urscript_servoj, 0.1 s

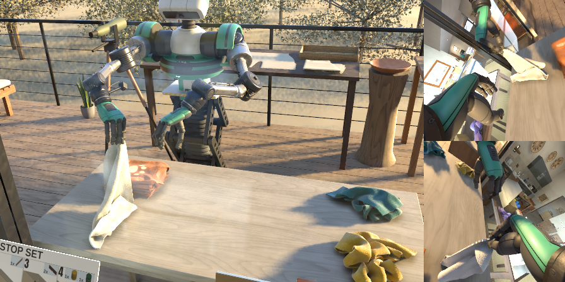R joints 88 -1 -71 17 101 -59 -53, 695 -11 1118, 14 6 -99, 49 87 12, 0, tips 15 39 125, 22 53 126, 4 48 125, -12 47 122, -28 49 110. L joints 64 28 -39 64 69 -64 -43, 677 170 1113, 30 0 -95, -55 82 -17, 43, tips 15 -18 124, 21 -76 125, 4 -76 125, -12 -77 122, -28 -79 109. Torso joints 376. Base. Camera 1785 710 1733, -85 -29 -45, -31 95 -4
servoj([1.5418, -0.0178, -1.2440, 0.2945, 1.7604, -1.0238, -0.9265]) # right
rq_move(255) # right
set_thumb([0.015, 0.039, 0.125]) # right
set_index([0.022, 0.053, 0.126]) # right
set_middle([0.004, 0.048, 0.125]) # right
set_ring([-0.012, 0.047, 0.122]) # right
set_little([-0.028, 0.049, 0.110]) # right
servoj([1.1126, 0.4841, -0.6732, 1.1131, 1.1984, -1.1104, -0.7586]) # left
rq_move(140) # left
set_thumb([0.015, -0.018, 0.124]) # left
set_index([0.021, -0.076, 0.125]) # left
set_middle([0.004, -0.076, 0.125]) # left
set_ring([-0.012, -0.077, 0.122]) # left
set_little([-0.028, -0.079, 0.109]) # left
set_torso([0.376])
set_base([0.000, 0.000, 0.0000])

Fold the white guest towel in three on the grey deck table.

servoj([1.5422, -0.0191, -1.2447, 0.2935, 1.7597, -1.0238, -0.9255]) # right
set_thumb([0.021, 0.082, 0.101]) # right
set_index([0.018, 0.026, 0.113]) # right
set_middle([0.005, 0.037, 0.119]) # right
set_little([-0.028, 0.050, 0.110]) # right
servoj([1.1126, 0.4844, -0.6723, 1.1117, 1.1999, -1.1104, -0.7605]) # left
set_little([-0.028, -0.078, 0.109]) # left
set_base([-0.002, 0.049, -0.0003])
